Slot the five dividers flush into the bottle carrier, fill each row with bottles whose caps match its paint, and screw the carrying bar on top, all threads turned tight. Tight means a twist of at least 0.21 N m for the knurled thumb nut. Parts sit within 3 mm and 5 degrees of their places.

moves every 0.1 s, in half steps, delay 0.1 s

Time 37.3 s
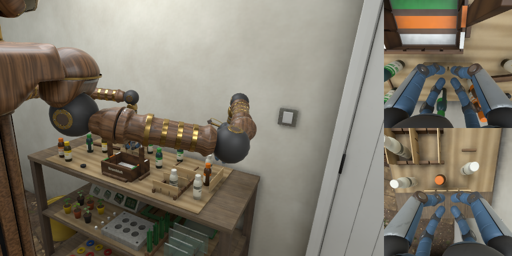C517 R542620525483598509595514529028t500476679i524500679m500523679r476500679e528561418 L421636590500600500404500471027t500523679i523500679m500476679r477500679e317558589

R497500469505500511500 L496530500
R497500484503500507500 L496522500
R496500495 L497518499
L497510499
hold
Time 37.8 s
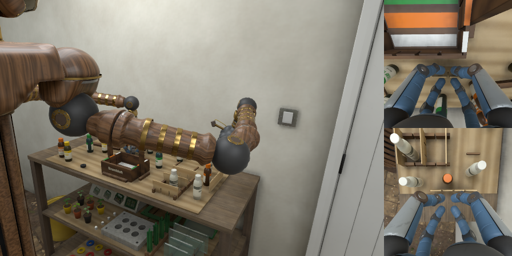C517 R542621519474595515593521531028t500476679i524500679m500524679r476500679e527566410 L421644590499600500404499472027t500523679i523500679m500476679r477500679e317562588

hold
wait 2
Lt500496500i496500500m500503500r504500500
Lt500494500i494500500m500506500r506500500
Lt500494500i494500500r506500500
Lt500494499i493500499m500506499r507500499
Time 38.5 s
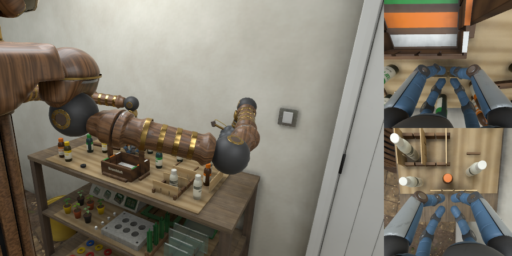C517 R542621519474595514593521530028t500476679i524500679m500524679r476500679e527566410 L421644590500600500404499472021t500519679i520500680m500479679r480500680e317562588

Lt500494499i493500499m500506499r507500499
Lt500494500i494500500m500506500r506500500
Lt500499499i499500499m500501499r502500499
Lt500493495i489500493m501511493r512501492
Lt500486490i479499486m501521486r522502485
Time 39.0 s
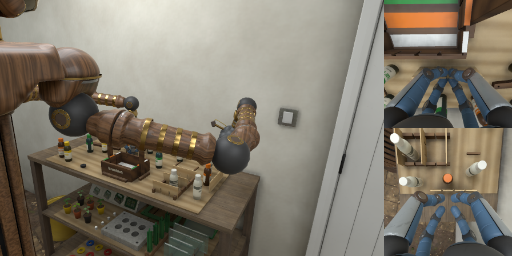C517 R542621519474595514593521530028t500476679i524500679m500524679r476500679e527566410 L421644590500600500404499472009t500513680i514500680m499485680r485499680e317562588

Lt500481488i473499481m501527482r528502480
R496500500 L497496499m501525483
R490522502 L497484499i475498483m502524484r526503482
R484546507 L497470499
R478558510 L497462499r526504482
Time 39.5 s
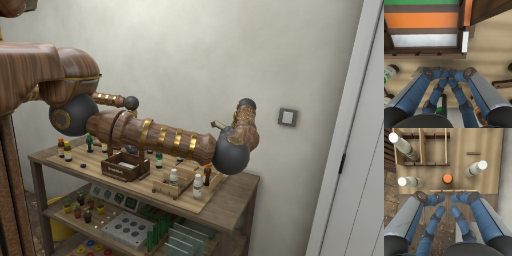C517 R541623519474595514593521530028t500476679i524500679m500524679r476500679e526567410 L421643590500600500404500472004t500511677i511501677m499488677r488498678e317562588

R478560510e495528513 L497458499
R482554508499498498500 L498446490
R485542506 L498434475e505478502
R488532503500500500500 L501436452
R490526502 L501448428500498500500
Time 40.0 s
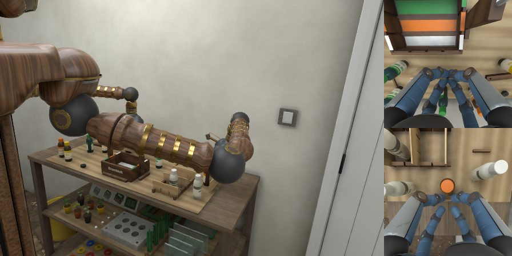C517 R537638521474596513593521531028t500476679i524500679m500524679r476500679e525575412 L421631588500600500404500472004t500511677i511501677m499488677r488498678e316555589

R494522501 L501462412i476497483r526505482
R496516500 L502472410
R496508500 L501486419
L500498435
L498516460
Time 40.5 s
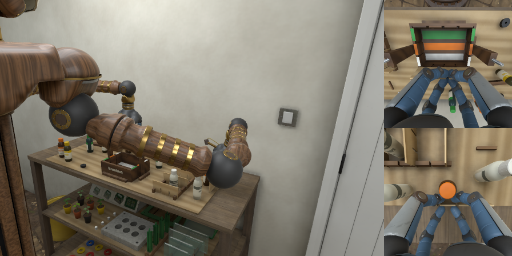C517 R535645522474595514593521531028t500476679i524500679m500524679r476500679e524579412 L422620565500600501404500471004t500511677i511501677m499488677r488498678e321550589

L497528479i476496483m503523484r526506482
L498520490
L497506497
hold
L497498499r526507482
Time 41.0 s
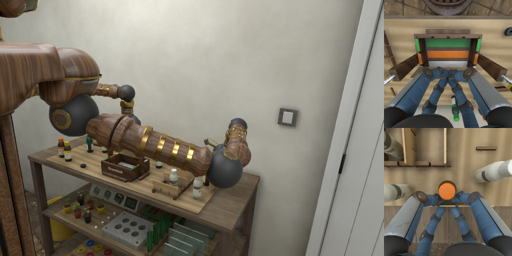C517 R535645522474596514593521531028t500476679i524500679m500524679r476500679e524579412 L422624559500600500404500471004t500511677i511501677m499488677r488499678e322553589

hold
hold
L497504499501496502500
L495510498502494505500
L497514497t499482488i476495483m504523484r526508482
L497514499
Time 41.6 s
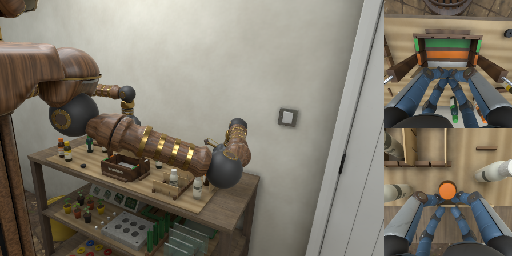C517 R535645522474596514593521531028t500476679i524500679m500524679r476500679e524579412 L422626559498600501405498468004t500511677i511501677m499488677r488499678e324553589

L497512499
L497508499
L497508499e505514498
L497508499r526509482
L497506499
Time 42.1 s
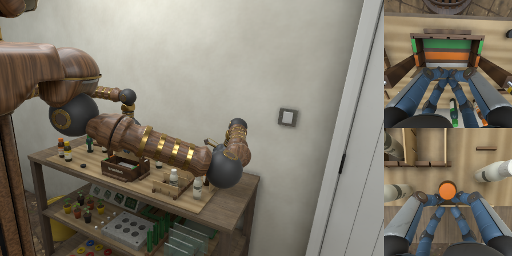C517 R535645522474596514593521531028t500476679i524500679m500524679r476500679e524579412 L422629559497600501405497468003t500511677i511501677m499488677r488499678e324555589

hold
Lt499482488i476494484m505522485r526509482
hold
L498498496501500502500
L500488496504500505500
L501478497505500507500t499482488r526510482
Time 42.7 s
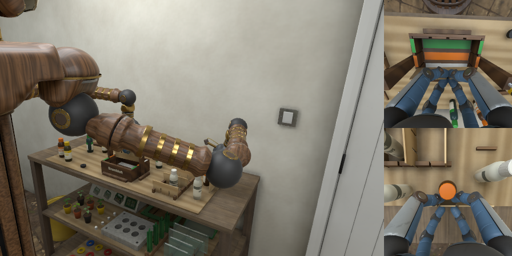C517 R535645522474596514593521531028t500476679i524500679m500524679r476500679e524579412 L422629559497600501405497468003t500511678i511501677m499488677r488499678e324555589

L501476497505498507500
L501482497502498505500
L499490498502500504500
L497496499
Lt499482488i476493484m506522486r526511482
